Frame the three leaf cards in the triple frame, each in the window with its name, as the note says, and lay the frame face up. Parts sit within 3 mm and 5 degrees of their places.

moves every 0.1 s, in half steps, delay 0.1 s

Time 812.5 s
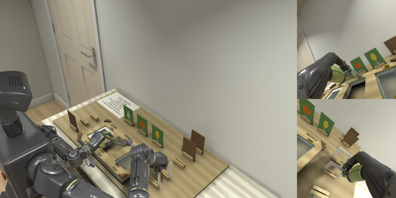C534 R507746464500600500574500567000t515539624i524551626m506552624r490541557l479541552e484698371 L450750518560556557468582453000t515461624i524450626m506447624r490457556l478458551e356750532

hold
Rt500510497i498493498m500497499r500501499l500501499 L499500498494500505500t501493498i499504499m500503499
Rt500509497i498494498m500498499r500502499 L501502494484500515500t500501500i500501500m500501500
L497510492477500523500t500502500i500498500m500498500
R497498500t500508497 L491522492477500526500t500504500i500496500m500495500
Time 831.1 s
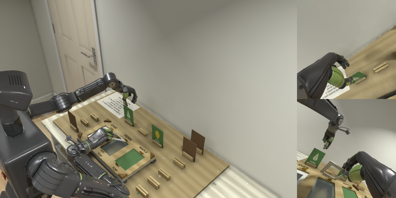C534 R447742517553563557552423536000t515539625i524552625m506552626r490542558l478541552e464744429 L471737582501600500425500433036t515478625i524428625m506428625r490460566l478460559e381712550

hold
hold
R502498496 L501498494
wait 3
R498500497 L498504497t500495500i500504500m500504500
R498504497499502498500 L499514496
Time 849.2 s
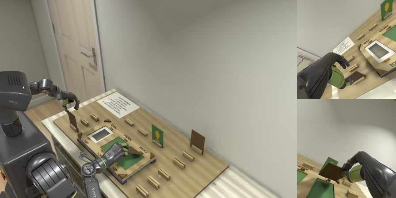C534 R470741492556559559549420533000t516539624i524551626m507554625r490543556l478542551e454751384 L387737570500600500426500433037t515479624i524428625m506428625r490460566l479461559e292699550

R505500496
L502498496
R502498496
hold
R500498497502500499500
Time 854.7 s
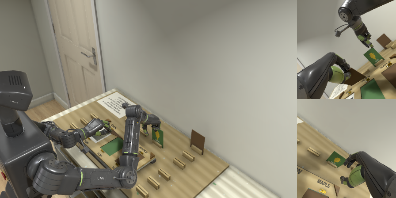C534 R505736525503600501575497566036t515521624i524573625m507572625r490541566l479539560e473724442 L448736518551567554445574461000t515461624i524448625m506448625r490458556l478458551e358748535

R549490546500498503500 L507526489511502489500
R537496537498498501500 L501524494508502491500
R524498524498498501500 L499518498
R513498513 L499510498503500498500
hold
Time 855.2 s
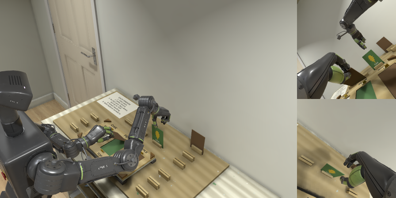C534 R515735534500600500574500567036t515521624i524573625m507572625r490541566l479539560e473714450 L449741517556559558450580467000t515461624i524448625m506448625r490458556l478458551e355749533

hold
hold
hold
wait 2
L497498500
R497498500 L496498501
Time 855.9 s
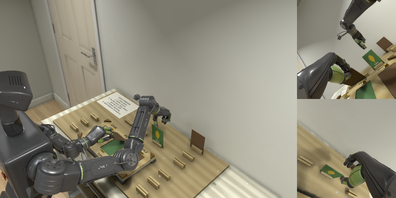C534 R515735534500600500574500567036t515521624i524573625m507572625r490541566l479539560e473714450 L449741517556559558450580467000t515461624i524448625m506448625r490458556l478458551e355749534

hold
hold
hold
R496506498502500499500t500505500i500496500m500496500 L499502498
R496514498 L498506497
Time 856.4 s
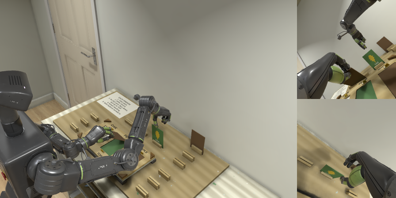C534 R514736534501600500574499567035t515522624i524572625m507572625r490541566l479539560e473715450 L449742517556559558450580467000t515461624i524448625m506448625r490458556l478458551e354749534

R496528498502500499500t500505500m500496500 L498510497501498502500
R496534498503500498500t500505500i500496500m500495500 L498512497
R496536498t500504500 L498510497501498502500
R499528498t500504500i500497500m500495500 L498510497501498502500
R499520498t500504500i500496500m500495500 L498512497503500500500
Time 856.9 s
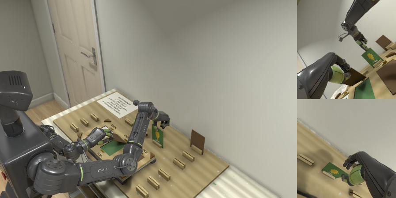C534 R514745534502600502574498567021t515529624i524566625m507564625r490541566l479539560e472720448 L449745516554559560450580467000t515461624i524448625m506448625r490458556l478458551e354751532

R499512498t500504500m500495500 L498516497
Rt500505500i500496500m500495500 L501512494502500499500
Rt500505500i500496500m500495500 L505504491500500497500e509498498
Rt500505500i500496500m500495500 L505500491499502496500
Rt500505500i500496500m500495500 L503498495498502497500
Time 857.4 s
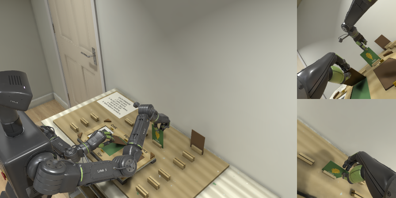C534 R514746534502600502574497567007t515536625i524560625m507557625r490541566l479539560e471721448 L450748515556557560451581468000t515461624i524448625m506448625r490458556l478458551e354751532

Rt500505500i500496500m500495500 L497500502492502493500
Rt500505500i500496500m500495500 L493500511487502487500
Rt500500499i500496500m500499500 L493502513490502487500
Rt500500499i500496500 L496502511497502492500
Ri500496500 L498500507499500496500t502489496m499504498r500499499
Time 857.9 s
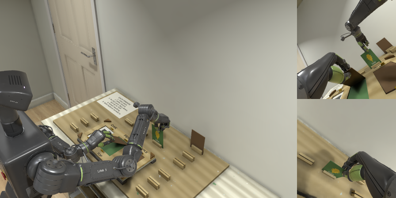C534 R514746534502600502574498567001t515538625i524554625m507554626r490541566l479539560e471721448 L449749517562557555457582463000t515461624i524448625m506448625r490458556l478458551e350750533

Rt500502499i500499500m499498499
Rt500507498i499499499m499496498r500500499l500501499
Rt501511497i499498499m499494498r500500497l501500498
Rt501513496i499496498m500494497l501500497 L499498498
Rt501511496r500500497l501501497
Rr500500497l501501497
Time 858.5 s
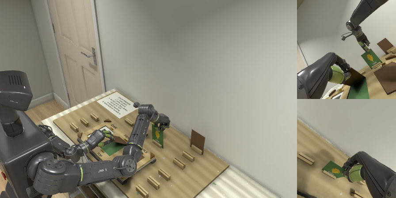C534 R514746534502600502574497567000t515540624i523553625m506553626r490541564l479539557e471721448 L449749518562556555458583463000t515461624i524448625m506448625r490457555l478458551e350751533

Rr500500497
Rr500500497l500500498
hold
Rt501510497r500501497l500500498
L499498498498500501500t501493498i499504499m500503499
Rt501509498i499497499m499495498r500501497l500501498 L501502494489500511500t500497499i500501499m500501499
Rt501508497 L500508490482500522500t500501500i500499500m500499500
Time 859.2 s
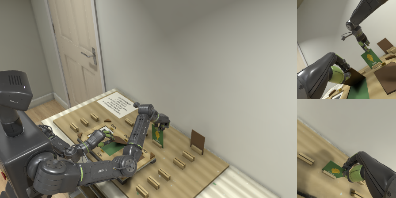C534 R514746534502600502574497567000t515540624i523553625m507553625r490541558l479540553e471721448 L449749518561558554457581461000t515461624i524447626m506447625r490457555l478458551e351751533

Ri499498499r500501498 L496518488477500526500t500503500i500497500m500497500e515502496
Rt500507498l500501499 L491530489475500527500t500505500i500495500m500495500
Rm500495498 L491538492475500527500t500518500i500484500m500483500r500502504l500502503
L492540493477500526500i500482500m500483500r500501503l500501503
R496498498 L499532498477500526500t500512500i500486500r500502507l501502506
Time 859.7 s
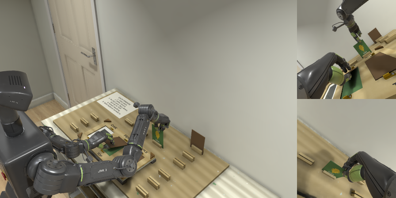C534 R514746534502600502574497567000t515540624i523553625m507553626r490542556l478541551e471721448 L448758515544582538439558446021t515473624i524437625m506437625r490458557l478459552e353752530

L502520503475502527500r500501504l501501503
L502508503477502526500e525490506
Rt500507498r500500501l501500501 L500500500480500523500r500500502l500500502e529490505
R499498498 L495498494484500518500r500500502
R499496498 L490500490487500516500
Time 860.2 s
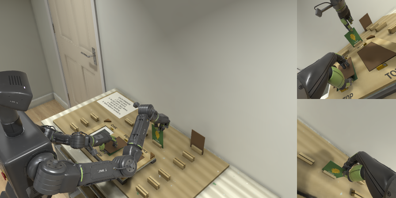C534 R514746534502600502574497567000t515540625i523553625m507553626r490542556l478541551e471721448 L447763514522596519428529437038t515481624i524427625m506428625r490459563l478460557e358751531

R498488497i500498500 L490496490490500510500r500500502l500500502
R498474497 L491492492493500508500t500498500r500500502
R496456498 L493482495
R496442498 L493466501l501501501
R490436490500500497500 L484452518498500501500
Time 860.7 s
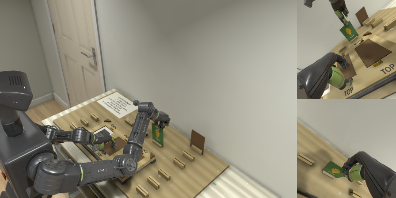C534 R514740534502600502574497567000t515540625i523554625m507552626r490542557l479541552e473718449 L445760512515598512426519435037t515479624i524427625m506428625r490459566l478460559e361750530

R477438480503500495500 L470444539
R456456466510500490500 L456450560498500504500
R437480458513500487500 L449460574497500505500e453472550
R422496472514500486500 L445466579497500505500e443468550
R415502493514500486500 L446466581497498505500e439468545
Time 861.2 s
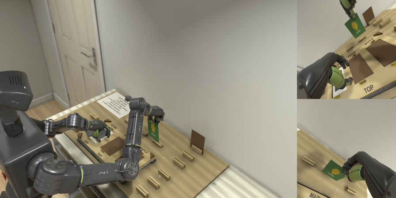C534 R503729527510599510574486566000t515540625i523554625m507552626r490542557l479541552e473726441 L435748527512599509426515435036t515479624i524427625m506428625r490459566l479461560e352743541

R411506507514502486500e484530492 L445466582497498505500
R413504512516502488500e493514495 L445466582497500505500
R416506513514500489500e488516501 L446468581497500505500
R416506513514500489500e475522510 L448468579497500505500
R416506513516500488500e468526515 L448468576497500505500
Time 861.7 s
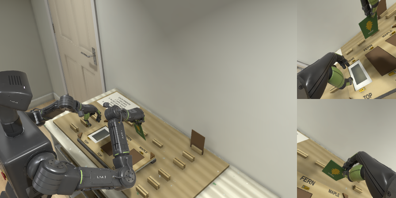C534 R480730530523594524571467562000t515540625i523554625m507552626r490542557l479541552e468733440 L420740550507600505425509434036t515479624i524427625m506428625r490459566l479461560e334734551

R416506513516500488500 L448468579497500505500
R416506513514502489500 L448476576495500507500
R416504513516502488500 L451482574497498505500
R417506512514500486500 L461490561498498504500
R417506512514500486500 L469494548498500504500
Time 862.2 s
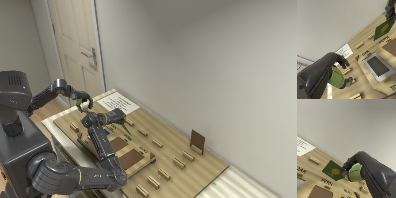C534 R457732535534586537567450555000t515540625i523554625m507552626r490542557l479541552e458739446 L406734572502600501426502433036t515479624i524427625m506428625r490459566l479461560e320725554

R417506512516500488500e461510525 L476496531
R417506512516502488500e471496531 L486496518
R417506512516502488500e468494533 L493498508
R423506512514500489500e455506527
R432514510514500489500e454512519
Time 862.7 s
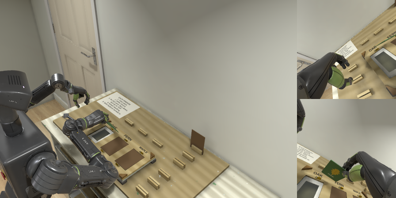C534 R435734540545575548560434546000t515540625i523554625m507552626r490542557l479541552e447741453 L401734579500600500425500433036t515479624i524427625m506428625r490459566l479461560e316723554

R444520506514500489500
R466526502514500489500
R484528500511500491500
R496524498508500494500 L502496496
R498516497505500496500
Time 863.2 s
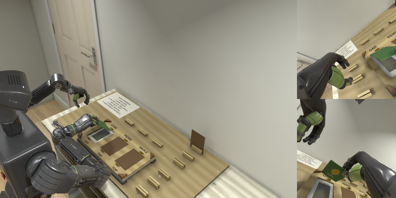C534 R424740542552564557553424538000t515540625i523554625m507552626r490542557l479541552e441744453 L401734579500600500425500433036t515479624i524427625m506428625r490459566l479461560e317723554

hold
R500500497
hold
hold
hold
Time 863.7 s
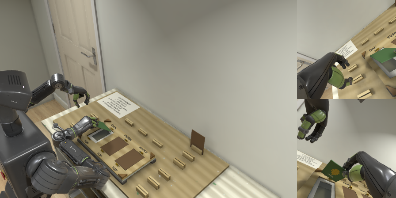C534 R424742542553563557552423537000t515540625i523554625m507552626r490542557l479541552e441744453 L401734579500600500425500433036t515479624i524427625m506428625r490459566l479461560e317723554

hold
hold
R501498494 L501498494
R501498494502500499500
hold
hold
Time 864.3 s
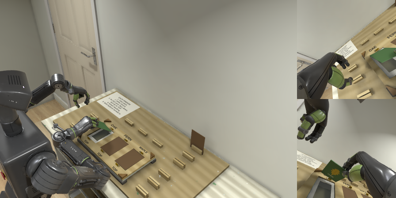C534 R424742542553562558552423537000t515540625i523554625m507552626r490542557l479541552e441744452 L401734579500600500425500433036t515479624i524427625m506428625r490459566l479461560e317723554

R500500497500498497500
R502504499500496497500
R502508499502494496500
R500510497501492494500
R502508496501494494500
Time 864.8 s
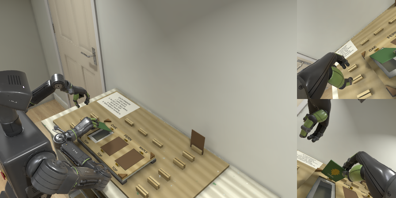C534 R425744542552560560547421539000t515540625i523554625m507552626r490542557l479541552e443745451 L401734579500600500425500433036t515479624i524427625m506428625r490459566l479461560e317723554

R500506497502496496500
R500510497
R502514496502498499500e504500499
R504512492502500499500
R507504489500502497500
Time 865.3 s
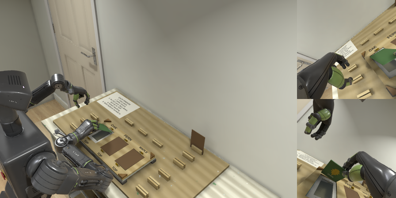C534 R425747542553558562545419539000t515540625i523554625m507552626r490542557l479541552e445745449 L401734579500600500425500433036t515479624i524427625m506428625r490459566l479461560e317723554

R505500491
R504498492498502497500
R500500500494502492500
R495502509490502487500e485500510
R494504512490502487500e479506506
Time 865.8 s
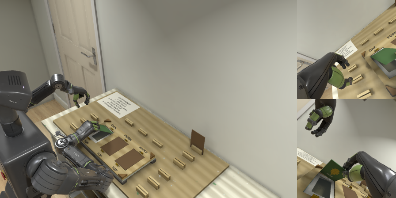C534 R426748542557558558540418542000t515540625i523554625m507552626r490542557l479541552e444745450 L401734578500600500425500433036t515479624i524427625m506428625r490459566l479461560e317723554

R497504510494500492500e481508502
R500502503498500497500
hold
R500498497
hold
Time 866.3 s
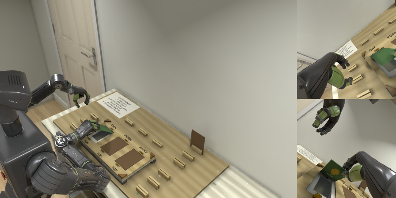C534 R426749543560557556537418544000t515540625i523554625m507552626r490542557l479541552e442746450 L401734579500600500425500433036t515479624i524427625m506428625r490459566l479461560e317723554

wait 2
R501502494490500510500t500503499i500499499m500498499
R501508489482500522500t500501500i500499500m500499500
R497518487477500526500t500498500i500502500m500502500
R493530488475500527500t500496500i500505500m500504500e497496505
R491536492477500526500t500490499i500511500m500511499r500500502l500499502e506488513
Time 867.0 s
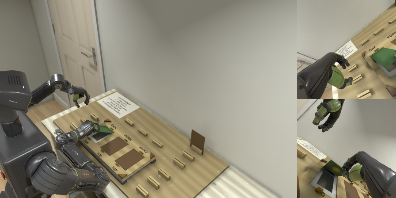C534 R425753541549573547549432554001t515538625i523555625m507554626r490542557l479541552e441747449 L401734578500600500425500433036t515479624i524427625m506428625r490459566l479461560e317723554

R495538494477500526500t500480499i500514500m499522499l501498503e508486514 L502498499
R500532497477500526500t500485499i500514500m499517499r500498506l501497503e511482517
R504520502477500526500t500491500m499509500l500499505e513476520
R504510502477500526500r499500504e515474522
R500502500479500525500r500500502e515472522
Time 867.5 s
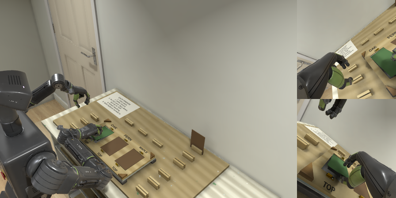C534 R424762540529591528563460566037t515520624i523572625m506573625r490540563l479539557e444742454 L401734579500600500425500433036t515479624i524427625m506428625r490459566l479461560e317723554

R495498494482500519500r500500502l500500502e509478518
R491498489487500516500e506486513
R491496489490500510500r500500502e506488511
R493494491493500508500t500501500e506486511
R494480492e511476514
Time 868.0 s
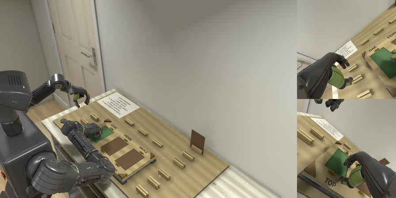C534 R422763539515598515568479571037t515521624i523572625m506572625r490541566l478539559e447737457 L401734579500600500425500433036t515479624i524427625m506428625r490459566l479461560e317723554

R502466493e522464518
R527454486500502500500e548448513
R554450475498504501500e571434500
R577462465497506502500e577444478
R591476461498508504500e571466457
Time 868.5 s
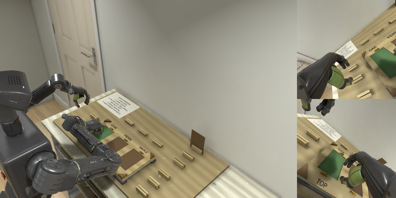C534 R429753535513598514569481569036t515521624i523572625m506572625r490541566l478539559e462724457 L401734579500600500425500433036t515479624i524427625m506428625r490459566l479461560e317723554

R597482462498508504500
R597482462497506502500
R596482460497506502500
R594482461498508504500e547484440
R597482462497508502500e544480440
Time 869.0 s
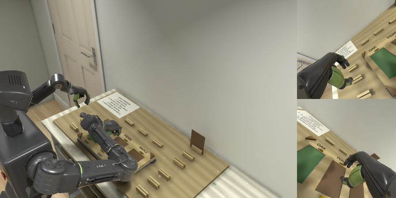C534 R455749524510599510575485565036t515521624i523572625m506572625r490541566l478539559e477720440 L401734579500600500425500433036t515479624i524427625m506428625r490459566l479461560e317723554

R597482462498508501500e537480440
R599482460498508501500e533480438
R596484460498508504500e528480442
R596484460498508504500e519492447
R596482460498508501500
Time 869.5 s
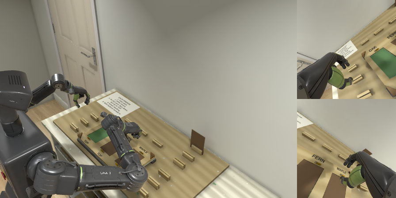C534 R482744514508599508580489559036t515521624i523572625m506572625r490541566l478539559e485715424 L401734579500600500425500433036t515479624i524427625m506428625r490459566l479461560e317723554

R596484460497508502500
R596482463498506504500
R597482462500508503500
R594484461498508501500
R594484461497508502500
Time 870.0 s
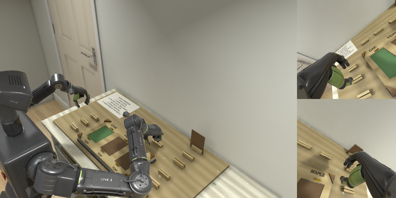C534 R509740504506600505584492554036t515521624i523572625m506572625r490541566l478539559e489711413 L401734579500600500425500433036t515479624i524427625m506428625r490459566l479461560e316723554

R596482460498508504500e510474480
R596482460500508503500
R594484461498506501500
R594486461498508501500
R596490463498508501500
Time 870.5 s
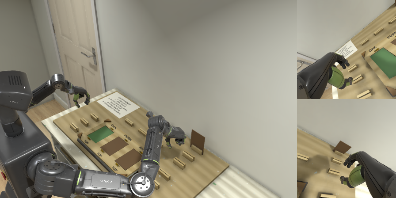C534 R536736494503600502588496548036t515521624i523572625m506572625r490541566l478539559e491705409 L402734578500600500425500433036t515479624i524427625m506428625r490459566l479461560e316723554

R591494464498506501500
R585496466497506502500
R573496470498506501500
R555496477500506500500
R538496483500504500500
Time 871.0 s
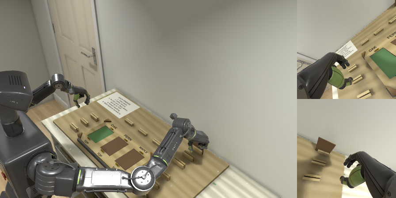C534 R559735485500600501591500542036t515521624i523572625m506572625r490541566l478539559e491701415 L402734579500600500425500433036t515479624i524427625m506428625r490459566l479461560e316723554

R523496490
R509496495
R502498496
hold
hold
hold
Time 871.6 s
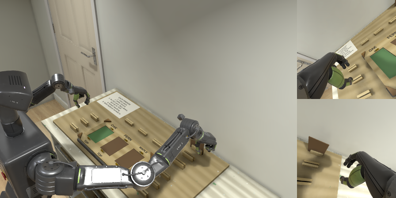C534 R564735483500600500591500541036t515521624i523572625m506572625r490541566l478539559e491700416 L402734578500600500425500433036t515479624i524427625m506428625r490459566l479461560e316723554

hold
hold
R496498498
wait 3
B500496504
R497498500 B500487516
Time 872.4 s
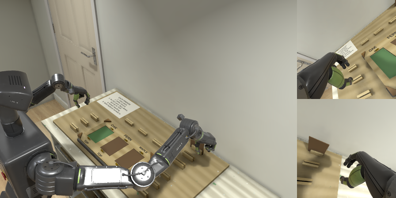C534 R564735483500600500591500541036t515521624i523572625m506572625r490541566l478539559e492700416 L401734578500600500426500433036t515479624i524427625m506428625r490459566l479461560e316723553

B499473534
B499460549
B500451559
B500447563
B500447564
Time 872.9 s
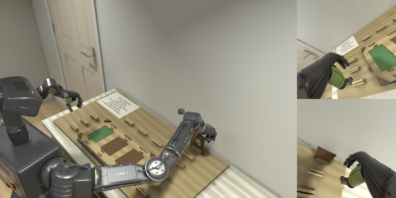C534 R568735502500600501582500558036t515521624i523572625m506572625r490541566l478539559e509700424 L390734565500600501439501420036t515479624i524427625m506428625r490459566l479461560e312723526

B500453559
B500461549
B500474534
B500487517
hold
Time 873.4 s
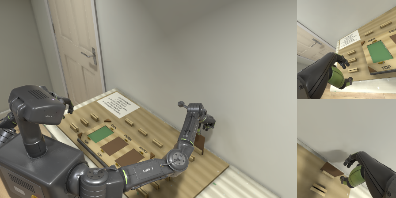C534 R568735521500600500571500570036t515521624i523572625m506572625r490541566l478539559e522700433 L383734554500600500453500412036t515479624i524427625m506428625r490459566l479461560e311723502

hold
hold
hold
L503496495500500500500
L503496495
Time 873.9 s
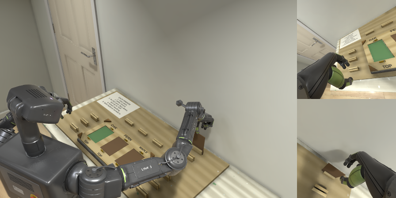C534 R567735521500600500572500570036t515521624i523572625m506572625r490541566l478539559e522700433 L382734555500600500453500412036t515479624i524427625m506428625r490459566l479461560e311723502

hold
hold
hold
hold
hold
